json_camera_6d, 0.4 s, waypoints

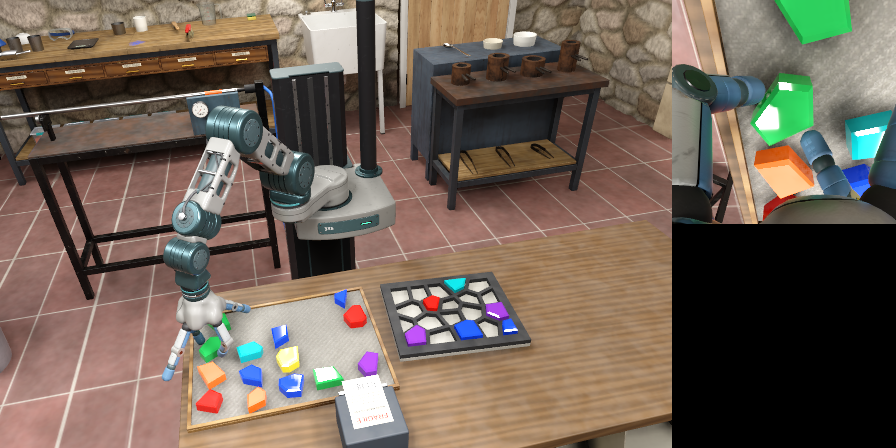R -294 282 1224, 5 83 55, 82 28 -51, 50, tips 0 -34 157, 124 0 138, 0 35 157, -124 0 138. Base. Camera 1729, -5 -83 -55
{"arm": {"position": [-0.294, 0.282, 1.224], "rotation": [0.577, -0.479, 0.662, 0.815, 0.283, -0.506], "gripper": 0.050, "thumb": [0.000, -0.034, 0.157], "index": [0.124, 0.000, 0.138], "middle": [0.000, 0.035, 0.157], "ring": [-0.124, 0.000, 0.138]}, "base": [0.000, 0.000, 0.000]}

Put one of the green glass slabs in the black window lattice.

{"arm": {"position": [-0.294, 0.283, 1.224], "rotation": [0.577, -0.477, 0.663, 0.815, 0.283, -0.506], "gripper": 0.039, "thumb": [0.000, -0.030, 0.157], "index": [0.123, 0.000, 0.139], "middle": [0.000, 0.029, 0.157], "ring": [-0.124, 0.000, 0.138]}, "base": [0.000, 0.000, 0.001]}
